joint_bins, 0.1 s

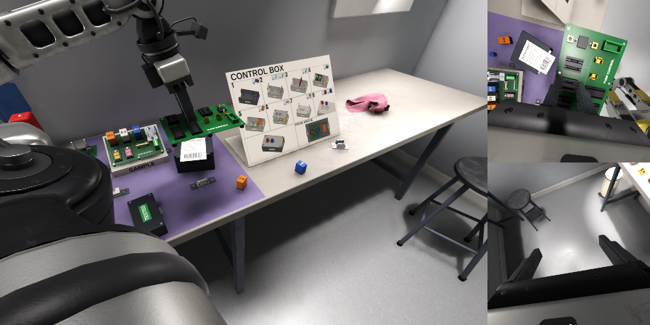R joints 16 104 26 122 -90 93 54, 377 -404 1242, 62 -25 -74, -37 -93 0, 110. L joints 73 108 -56 114 -77 92 -4, 301 475 1082, 20 -4 -98, -24 -97 -1, 30. Torso joints 426. Base. Head 48 40. Camera 96 63 1308, 51 57 -64, 75 -67 0

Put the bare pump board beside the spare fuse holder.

128 128 128 128 128 128 128 255 127 139 114 139 125 112 125 1 128 128 128 128 128 128
